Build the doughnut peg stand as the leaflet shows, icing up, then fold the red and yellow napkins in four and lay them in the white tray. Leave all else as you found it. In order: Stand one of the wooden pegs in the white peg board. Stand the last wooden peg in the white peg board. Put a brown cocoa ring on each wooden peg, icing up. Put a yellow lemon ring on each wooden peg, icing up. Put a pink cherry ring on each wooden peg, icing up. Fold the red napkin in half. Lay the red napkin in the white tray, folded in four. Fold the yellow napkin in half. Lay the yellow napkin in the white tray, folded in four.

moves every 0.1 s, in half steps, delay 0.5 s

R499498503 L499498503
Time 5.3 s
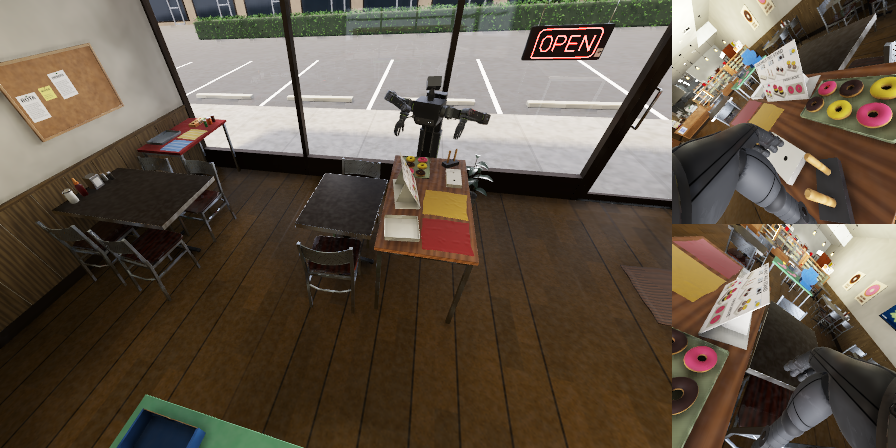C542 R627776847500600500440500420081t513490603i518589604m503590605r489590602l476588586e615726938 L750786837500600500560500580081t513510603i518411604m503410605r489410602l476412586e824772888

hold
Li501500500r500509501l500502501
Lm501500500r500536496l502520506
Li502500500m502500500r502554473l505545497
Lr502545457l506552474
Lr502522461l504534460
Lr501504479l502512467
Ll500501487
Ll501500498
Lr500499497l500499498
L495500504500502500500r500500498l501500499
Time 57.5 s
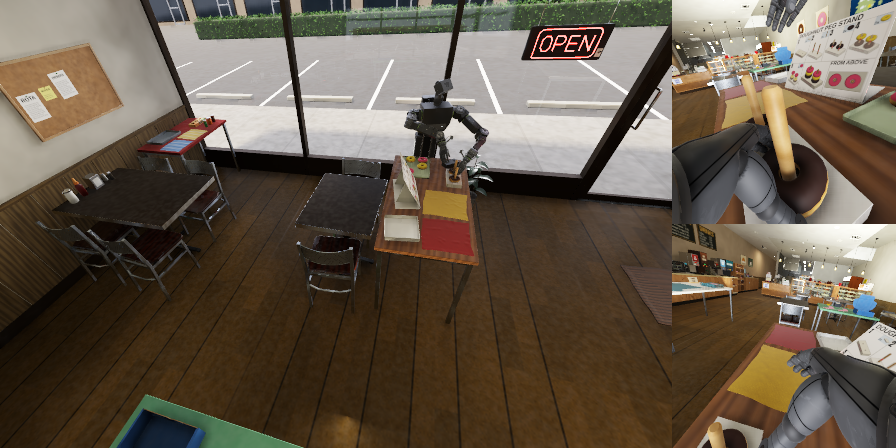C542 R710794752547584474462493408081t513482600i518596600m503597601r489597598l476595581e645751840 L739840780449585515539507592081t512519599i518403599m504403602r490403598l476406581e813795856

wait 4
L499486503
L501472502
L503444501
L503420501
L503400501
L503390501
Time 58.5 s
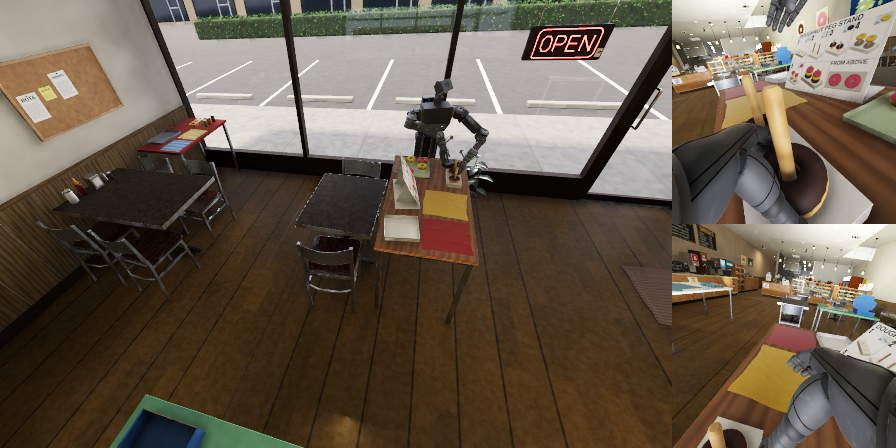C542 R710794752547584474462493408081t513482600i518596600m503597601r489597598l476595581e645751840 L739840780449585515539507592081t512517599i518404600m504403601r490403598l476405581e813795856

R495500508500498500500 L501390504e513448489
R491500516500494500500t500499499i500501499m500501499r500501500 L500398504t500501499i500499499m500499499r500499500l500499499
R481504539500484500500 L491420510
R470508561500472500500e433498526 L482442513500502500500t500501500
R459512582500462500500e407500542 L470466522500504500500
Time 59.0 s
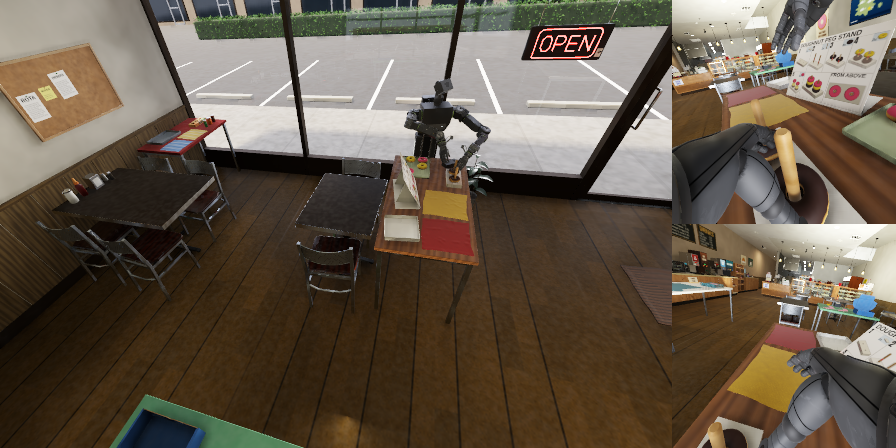C542 R710794752547584474462493408081t513482600i518596600m503597601r489597598l476595581e645751840 L740827780449585515539507592081t512517599i518404600m504403601r490403598l476405581e816790855

R451518596500456500500e400502551 L461482528500506500500
R450522603500452500500e400508558 L453498533500506500500
R448526606502452499500e406510562 L446508538500506500500
R450528605502450499500e415514563 L439516541500508500500
R450532605502450499500e422518564 L434520545501508502500
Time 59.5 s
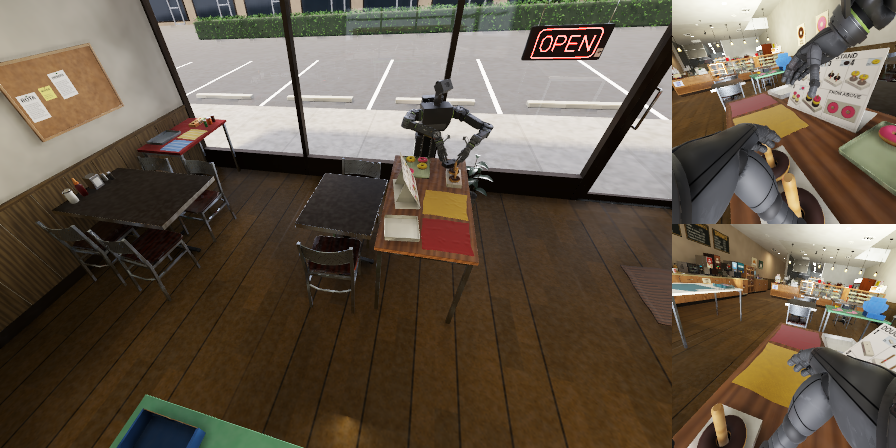C542 R707795758549585479471493405081t513481599i518597599m503598600r489599598l476595581e639751842 L739809781449585515539507592081t512518599i518403599m504402601r489402598l476406581e818781854

R452536604500450500500e430522563 L429524549501508502500
R452538604500450500500 L426526552500508500500
R453540602500450500500 L424530553500510500500
R453540602502450499500 L422532554500510500500
R455542601502450499500 L422536554500510500500
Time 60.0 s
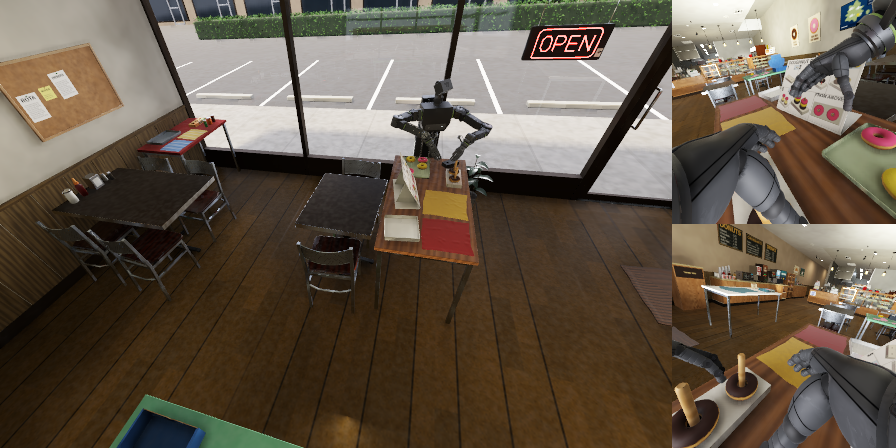C542 R696800779553585496504493400081t513481599i518597599m503598600r489599598l476595581e619752854 L728810788450585518544507590081t512518599i518403599m504402601r489402598l476406581e816781852

R455542601501450497500 L422538554500510500500
R455544601501450497500 L424536553500510500500
R455544601500450500500 L426536552501510502500
R457544600500450500500 L428536551501508502500
R457544600500450500500 L431534548501508502500
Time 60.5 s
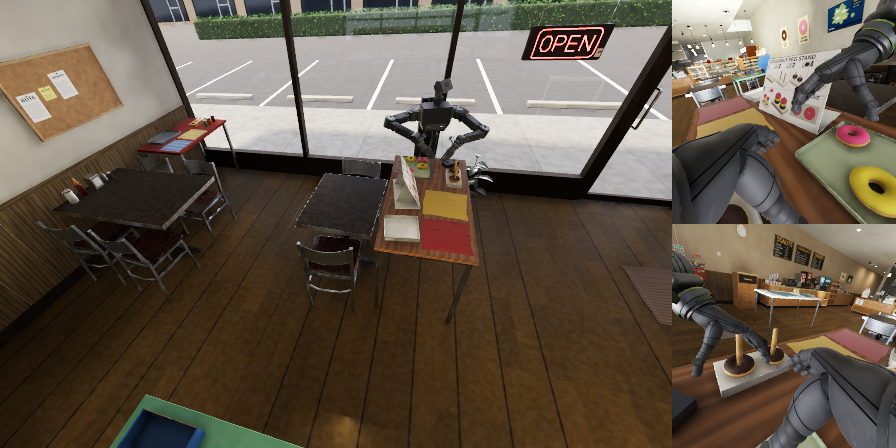C542 R686808800551585514538493408081t513481599i518597599m503598600r489599598l476595581e605758868 L712816798451585521549507587081t512518599i518403599m504402601r489402598l476406581e810785850

R457544600502450499500 L436532546500508500500
R457544600502450499500 L441530542500508500500e454518492
R457544600502450499500 L447528540500508500500
R457542600500450500500 L453524533
R459540599500452500500 L459520528498504501500
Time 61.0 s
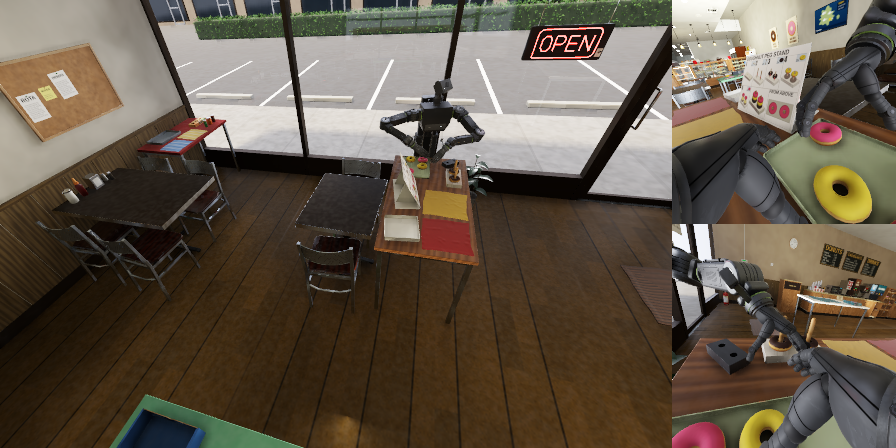C542 R676817821543585531567493426081t513481599i518597599m503598600r489599598l476595581e597767881 L696824809453585525555507583081t512518599i518403599m504402601r489402598l476406581e801791847

R461536594501454502500 L468516523498504501500
R469528576503462501500 L477510519
R478520554503472501500 L486506514500502500500
R488512530
hold
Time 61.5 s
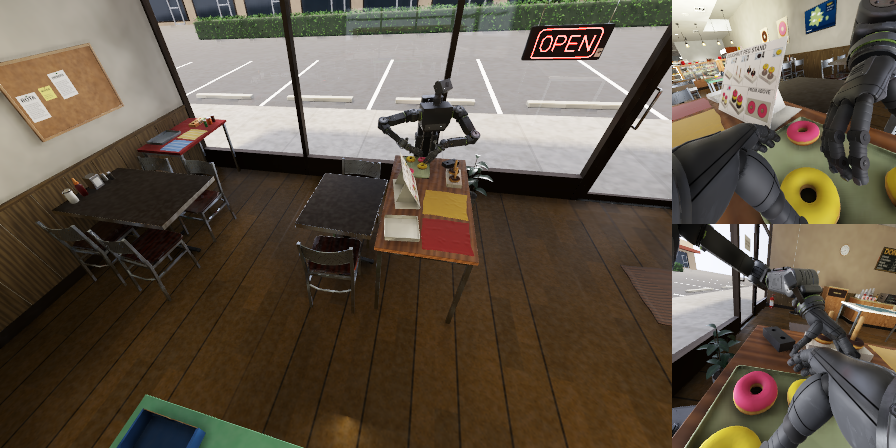C542 R667827842530585544588492453081t513481599i518597599m503598600r489599598l476595581e594769890 L684830817454585527559506580081t512518599i518403599m504402601r489402598l476406581e791796846

R498502507500498500500 L501500502
hold
hold
hold
hold
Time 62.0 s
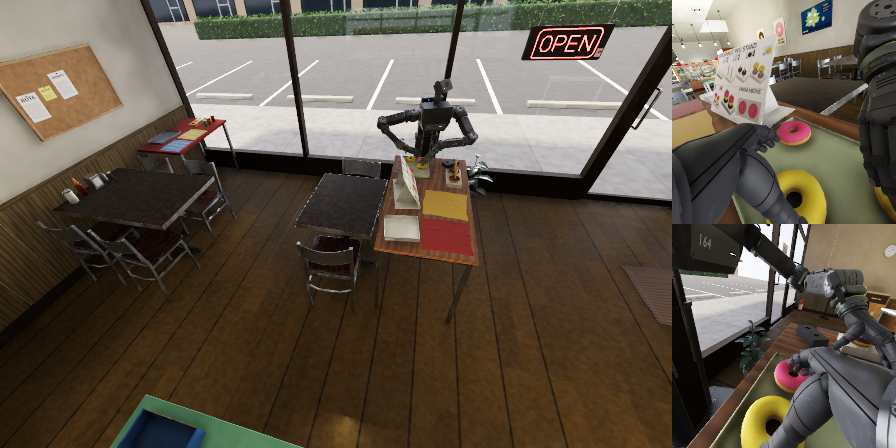C542 R661832855520584550596493473081t513481599i518597599m503598600r489599598l476595581e593770895 L680832820455585528561507579081t512518599i518403599m504402601r489402598l476406581e787798846

R503498501
R506498500 L505498502
hold
L505498502
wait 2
R503510501 L501512502
R503524501e504502483 L499524503
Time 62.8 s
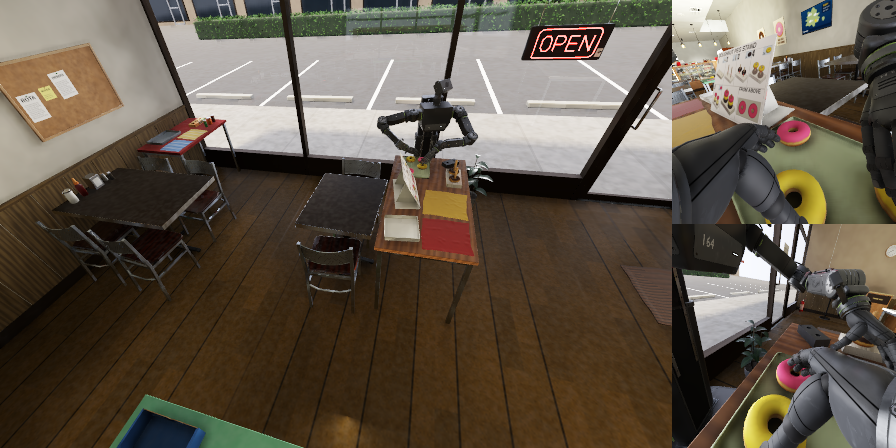C542 R661832855520584550596493474081t513481599i518597599m503598600r489599598l476595581e593770895 L680832820455585528561507579081t512518599i518403599m504402601r489402598l476406581e787798846

R502542499 L497542503
R502552499 L497552503501502502500
R502556499 L498556501
R501552502 L501552502
R501544502 L501544502498500501500
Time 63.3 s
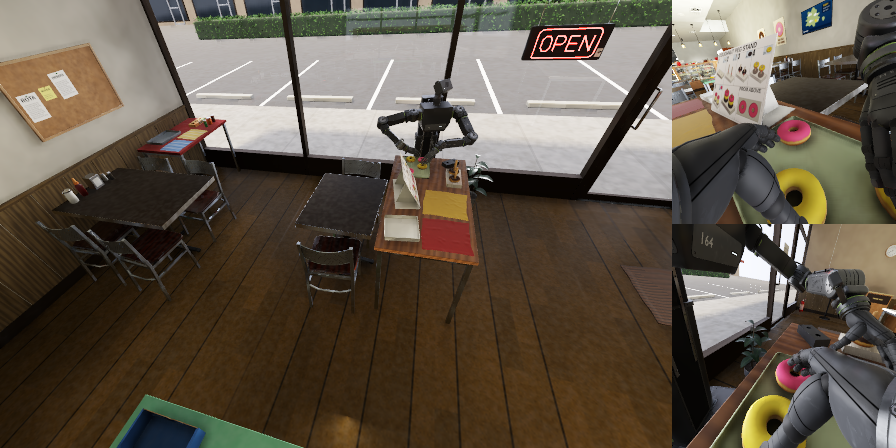C542 R661833855520584550596493474081t513481599i518597599m503598600r489599598l476595581e593770894 L680833820455585528561507579081t512518599i518403599m504402601r489402598l476406581e788798846

R501532504 L501534502
R503520501
R503508501 L503508501
hold
Rt500503502i500498502m500498502r500495502l500497502 Lt500497502i500501501m500502502r500504502l500507505
